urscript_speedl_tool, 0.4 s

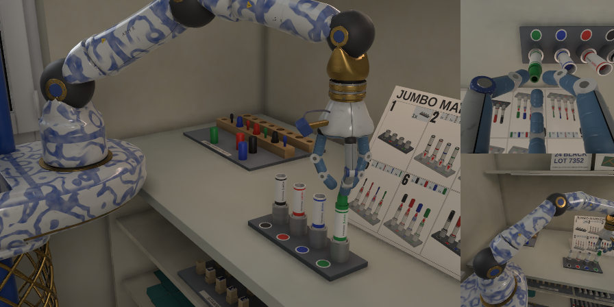R 188 367 859, 0 100 -1, -4 1 100, 21, tips 0 -20 146, 14 8 146, -17 9 146. Base. Camera 522, 0 34 94, 100 1 0

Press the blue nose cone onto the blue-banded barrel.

speedl(in_tool([0.031, 0.169, -0.079, 0.00, 0.00, 0.00]), a=5)
rq_move(192)
set_thumb([0.000, 0.003, 0.000])
set_index([0.000, 0.000, 0.000])
set_middle([0.000, 0.000, 0.000])
set_base([0.000, 0.000, 0.000])
